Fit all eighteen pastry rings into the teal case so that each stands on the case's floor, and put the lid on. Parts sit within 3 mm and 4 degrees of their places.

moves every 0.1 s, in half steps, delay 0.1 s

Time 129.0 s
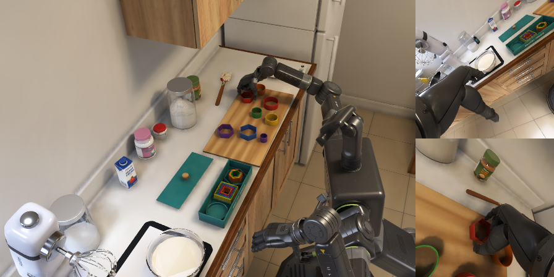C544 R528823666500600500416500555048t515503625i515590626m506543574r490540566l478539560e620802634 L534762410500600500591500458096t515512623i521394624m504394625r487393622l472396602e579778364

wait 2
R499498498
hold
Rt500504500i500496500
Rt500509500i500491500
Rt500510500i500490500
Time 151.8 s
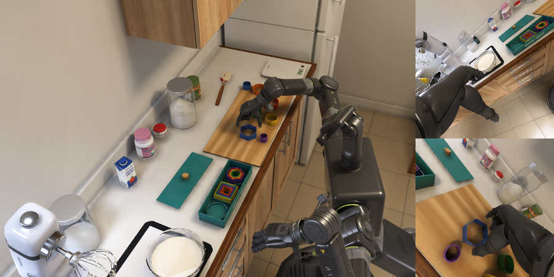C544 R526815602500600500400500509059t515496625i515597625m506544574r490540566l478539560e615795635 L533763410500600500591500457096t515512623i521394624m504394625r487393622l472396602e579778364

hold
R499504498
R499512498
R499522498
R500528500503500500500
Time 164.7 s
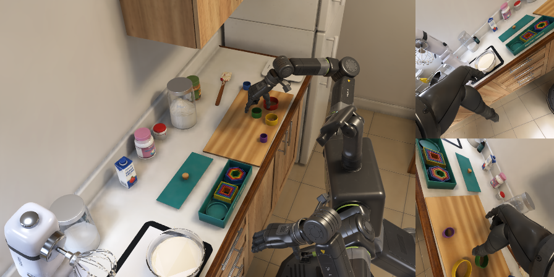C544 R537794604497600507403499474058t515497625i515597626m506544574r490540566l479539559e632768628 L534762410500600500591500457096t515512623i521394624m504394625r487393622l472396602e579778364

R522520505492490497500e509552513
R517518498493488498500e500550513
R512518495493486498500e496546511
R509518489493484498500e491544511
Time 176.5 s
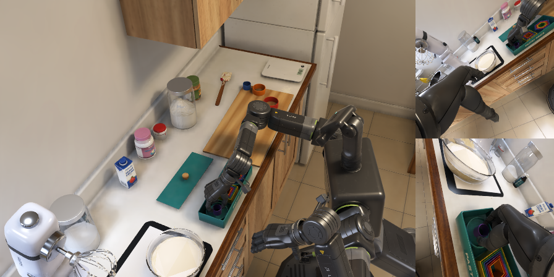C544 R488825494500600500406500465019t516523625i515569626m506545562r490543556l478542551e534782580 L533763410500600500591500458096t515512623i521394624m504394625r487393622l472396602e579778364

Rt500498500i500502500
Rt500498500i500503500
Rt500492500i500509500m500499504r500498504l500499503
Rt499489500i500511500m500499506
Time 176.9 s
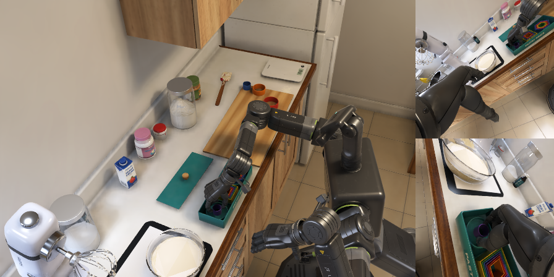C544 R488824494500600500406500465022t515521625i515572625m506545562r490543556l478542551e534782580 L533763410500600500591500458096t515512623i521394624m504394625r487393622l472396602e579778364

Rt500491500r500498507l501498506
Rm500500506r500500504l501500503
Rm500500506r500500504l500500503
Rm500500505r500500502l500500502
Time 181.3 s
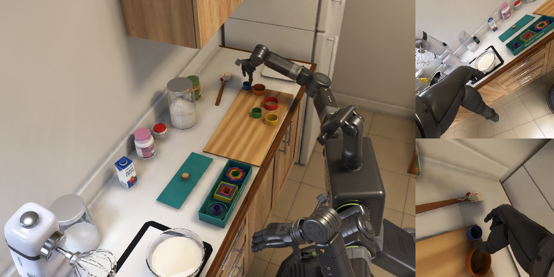C544 R530815691500600500465500594037t515511625i515582625m506544574r490540566l479539560e606790635 L533763410500600500591500458096t515512623i521394624m504394625r487393622l472396602e579778364

hold
hold
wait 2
R497498497
R498498494
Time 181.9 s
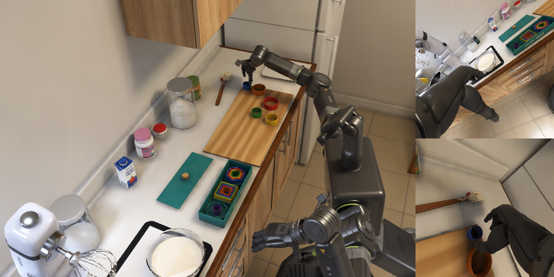C544 R530815691500600500465500594037t515511625i515582625m506544574r490540566l479539560e606790635 L533762410500600500591500458096t515512623i521394624m504394625r487393622l472396602e579778364

R498498494
hold
hold
R497504497
R499512496500502500500
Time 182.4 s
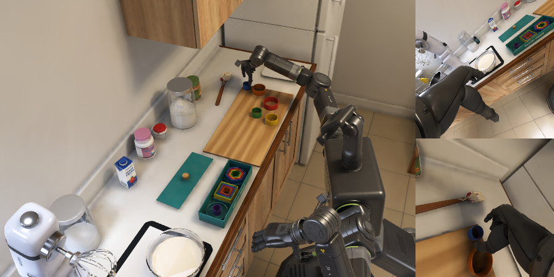C544 R530815691500600500465500594037t515511625i515582625m506544574r490540566l479539560e606790635 L533762410500600500591500457096t515512623i521394624m504394625r487393622l472396602e579778364

R499520496
R500524497
R500526497
R502526499
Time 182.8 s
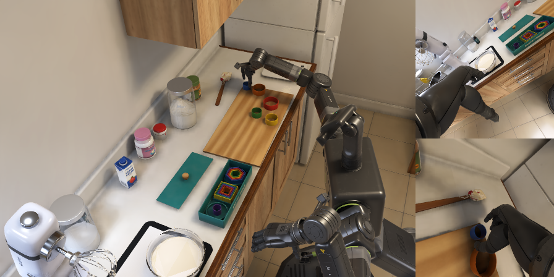C544 R530820690500600500466500594037t515511625i515582625m506544574r490540566l479539560e608791635 L533762410500600500591500457096t515512623i521394624m504394625r487393622l472396602e579778364

R499518498
R499510498
hold
hold
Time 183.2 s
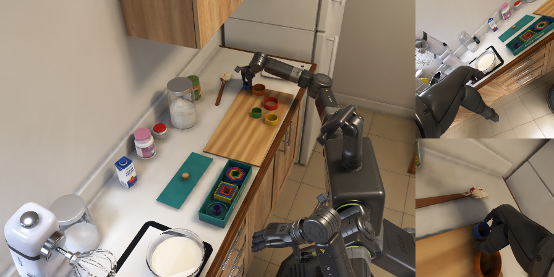C544 R529824690500600500466500594037t515511625i515582625m506544574r490540566l479539560e609791635 L533762410500600500591500458096t515512623i521394624m504394625r487393622l472396602e579778364

hold
Rt500505500i501494500
Rt500511500i501489500
Rt500511500i500488500
Rt500510500i500495500
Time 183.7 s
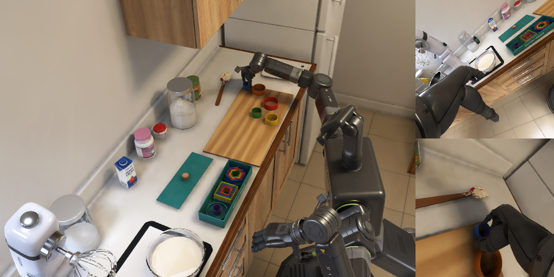C544 R529824690500600500466500594025t515519625i515573626m506544574r490540566l479539560e609791635 L533762410500600500591500458096t515512623i521394624m504394625r487393622l472396602e579778364

Rt500499500
Rt500504499i501493499m500500499r500500499l500500499
Rt500509498i501487497m500500497r500500497l501500497
Rt501514497i502485497
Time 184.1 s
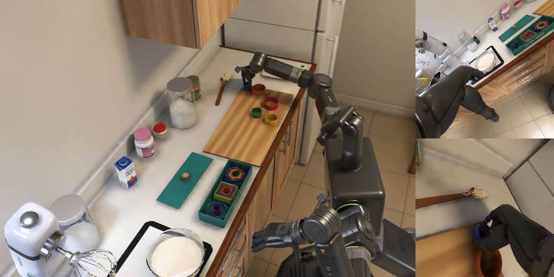C544 R529824690500600500466500594023t515519625i515571625m506544573r490540564l479539558e609791635 L533762410500600500591500458096t515512623i521394624m504394625r487393622l472396602e579778364

R499496498i501487497m500500497r500500497l501501497
R499488498t501516497i501485497m500500497r500500497l501501497
R500472497m500500497
R500448497m500500497r500500497l500500498
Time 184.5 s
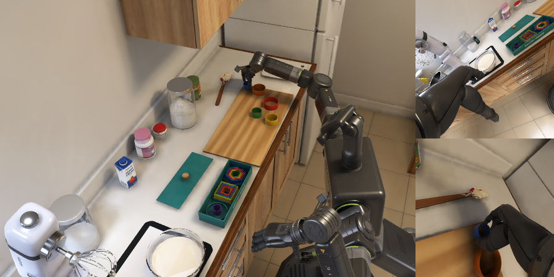C544 R529821690500600500466500594023t515520624i515571625m506544569r490540561l479540555e608791635 L533762410500600500591500458096t515512623i521394624m504394625r487393622l472396602e579778364

R498434489500498500500m500500497r500500497l500500498
R495430475500494500500
R490444448500488500500m500500497r500501498l500501498
R481466413500480500500
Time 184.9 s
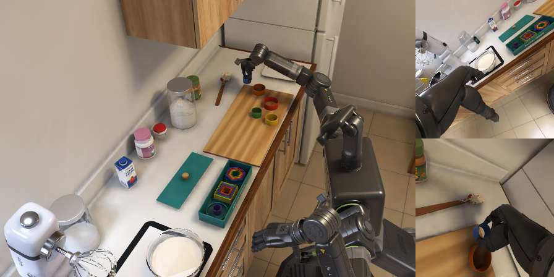C544 R528808683499600500460500592023t515520624i514571625m507544565r490540558l479540552e606789634 L533762410500600500591500458096t515512623i521394624m504394625r487393622l472396602e579778364

R475484385499474498500
R473492370499470498500m500501498r500501499l500501499
R473498367499470498500
R472500363499470498500
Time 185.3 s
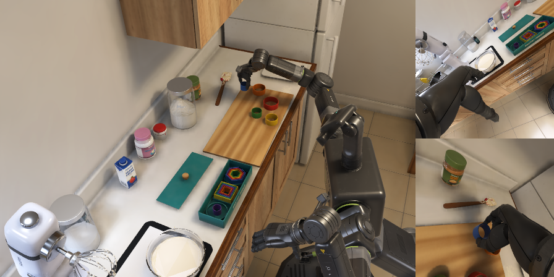C544 R523807661500600501444499583023t515520624i514571625m507545563r490541557l478541551e609790635 L533762410500600500591500458096t515512623i521394624m504394625r487393622l472396602e579778364

R472500363497468500500t500515497r499501499
R472500366498468501500
R471500364497468500500
R471500364499470498500e461488497
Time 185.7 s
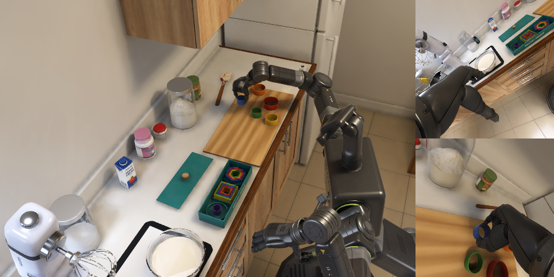C544 R517807629500600500426500567023t515520624i514571625m507545563r490542556l478542551e606790634 L534762410500600500591500458096t515512623i521394624m504394625r487393622l472396602e579778364

R469500366499470498500e454484495 Le507496499
R471500364497468500500e447484493 Le497504500
R472500366497468500500e438488490
R471498364500468500500e428484483
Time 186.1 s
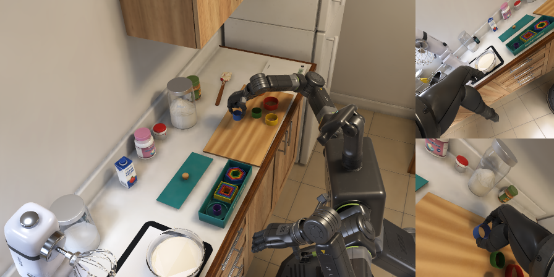C544 R512807605500600500414500551023t515520624i514571625m507545563r490542556l478542551e595787633 L533763410500600500591500458096t515512623i521394624m504394625r487393622l472396602e579778364

R472498366500470500500
R473498367500470500500
R475500369497470500500
R472500366497468500500e414480458
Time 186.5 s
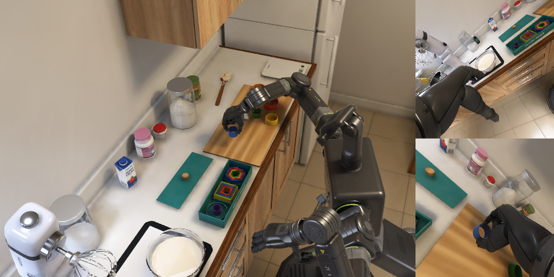C544 R505807574500600500404500529023t515520624i514571625m507545563r490542556l478542551e578784627 L533763410500600500591500458096t515512623i521394624m504394625r487393622l472396602e579778364

R472498369498468501500
R473498367500468500500
R473498367500470500500
R473498370498470501500e419488430
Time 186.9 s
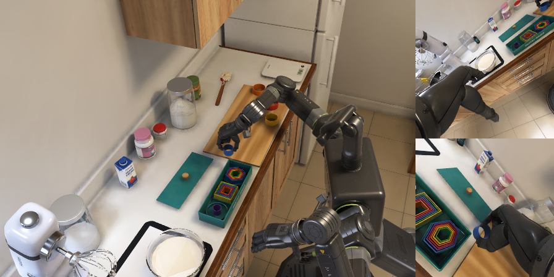C544 R499807547500600501400500507023t515520624i514571625m507545563r490542556l478542551e559780615 L533763410500600500591500458096t515512623i521394624m504394625r487393622l472396602e579778364

R473498370498470501500e425486425
R475498369498470501500e428486417
R475498369498470501500e434492414
R473498367498468501500e439494407
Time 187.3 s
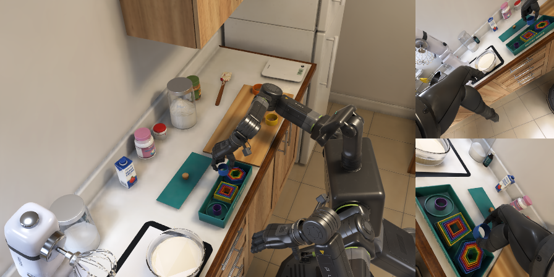C544 R493807519500600500401500485023t515520624i514571625m507545563r490542556l478542551e544777598 L533763410500600500591500458096t515512623i521394624m504394625r487393622l472396602e579778364

R474504375498470501500e447498408
R476512383498472501500e456504412
R483520407498478501500e467512428
R489524438498486501500e480514452
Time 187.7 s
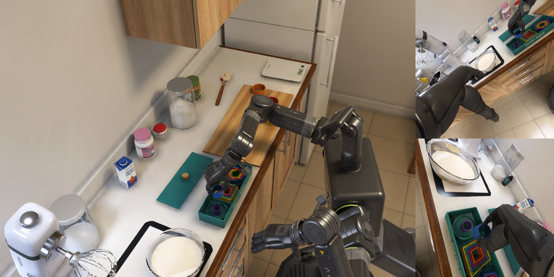C544 R489809498501600501405501469023t515520624i514571625m507545563r490542556l478542551e535778580 L533763410500600500591500458096t515512623i521394624m504394625r487393622l472396602e579778364

R494524468498492501500
R498516491
R501508502
R503502503
